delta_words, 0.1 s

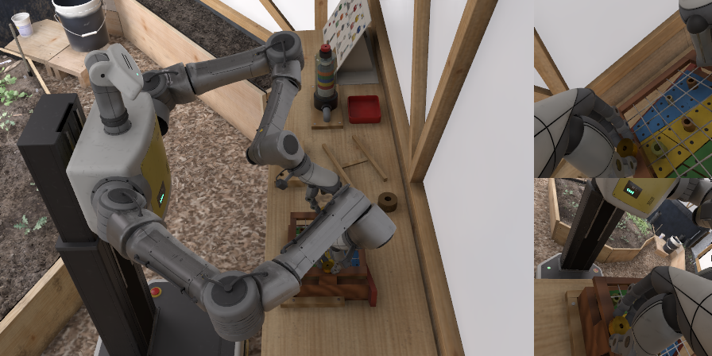R 71 1131 878, 0 100 0, -71 0 71, 19, tips 16 34 134, 26 69 135, 6 69 135, -11 43 68. L 75 1131 1065, 0 100 1, -100 0 8, 19, tips 16 -33 133, 26 -69 135, 7 -70 135, -11 -44 68. Base. Camera 1268, -5 69 73, 100 7 0

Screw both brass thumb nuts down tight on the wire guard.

R left 2 up 1 near 1 cw 30 close 15t500512497i499494498m501495498r500500497 L away 1 cw 30 close 15t501486496i499508498m500507498r500500497 B500500500
